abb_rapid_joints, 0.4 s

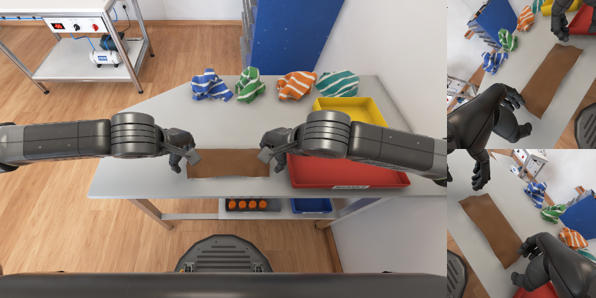R joints 62 51 -74 136 47 -83 59, 350 -134 71, -14 -6 -99, 92 35 -15, 40, tips 15 19 124, 21 74 126, 4 74 125, -13 75 122, -27 77 109. L joints 72 48 -85 135 46 -81 67, 348 112 71, -14 6 -99, -92 36 15, 39, tips 15 -20 124, 21 -74 126, 4 -74 126, -13 -74 122, -28 -76 109. Torso joints 278. Base. Head 0 55. Camera 89 0 553, 53 0 -85, 0 -100 0
T_ROB_R: MoveAbsJ [62.3,51.4,-74.0,135.5,46.6,-82.6,59.2], vmax, fine, tool0;
T_ROB_R: g_MoveTo 39.9;
T_ROB_R: Set_thumb [14.9,19.5,124.3];
T_ROB_R: Set_index [21.4,74.4,125.7];
T_ROB_R: Set_middle [4.2,74.4,125.5];
T_ROB_R: Set_ring [-12.7,75.0,121.9];
T_ROB_R: Set_little [-27.2,77.0,109.0];
T_ROB_L: MoveAbsJ [72.0,47.9,-85.0,135.2,46.4,-80.7,66.5], vmax, fine, tool0;
T_ROB_L: g_MoveTo 39.2;
T_ROB_L: Set_thumb [15.2,-19.9,124.1];
T_ROB_L: Set_index [21.2,-74.3,125.5];
T_ROB_L: Set_middle [4.1,-74.0,125.6];
T_ROB_L: Set_ring [-12.8,-74.3,122.0];
T_ROB_L: Set_little [-27.7,-76.5,109.2];
Set_torso [277.6];
Set_base [0.0,0.0,0.0];
Set_head [0.1,55.0];

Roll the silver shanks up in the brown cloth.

T_ROB_R: MoveAbsJ [59.3,47.2,-76.7,134.7,41.4,-84.4,63.0], vmax, fine, tool0;
T_ROB_R: g_MoveTo 40.1;
T_ROB_R: Set_thumb [15.1,19.9,124.2];
T_ROB_R: Set_index [21.3,74.5,125.7];
T_ROB_R: Set_middle [4.2,74.5,125.4];
T_ROB_R: Set_ring [-12.6,75.1,121.8];
T_ROB_R: Set_little [-27.1,77.2,108.9];
T_ROB_L: MoveAbsJ [68.6,43.2,-87.3,134.2,42.1,-83.3,71.1], vmax, fine, tool0;
T_ROB_L: Set_thumb [15.3,-20.3,124.1];
T_ROB_L: Set_index [21.2,-73.8,125.5];
T_ROB_L: Set_middle [4.1,-73.4,125.6];
T_ROB_L: Set_ring [-12.7,-73.9,122.0];
T_ROB_L: Set_little [-27.6,-76.2,109.0];
Set_base [-0.1,0.0,0.0];
Set_head [0.1,54.9];
